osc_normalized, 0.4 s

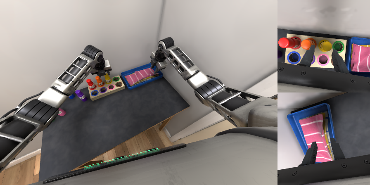R 580 -223 875, 28 7 -96, -93 -24 -29, 36. L 591 114 886, 39 6 -92, 14 -99 0, 46. Base. Head -12 55. Camera 111 -15 1313, 56 -12 -82, -21 -98 0

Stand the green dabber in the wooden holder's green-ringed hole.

[0.000, 0.000, 0.000, 0.000, 0.000, 0.000, 0.34, -0.265, 0.372, 0.089, 0.000, 0.000, 0.000, 0.17, 0.000, 0.000, 0.000, 0.000, 0.000]
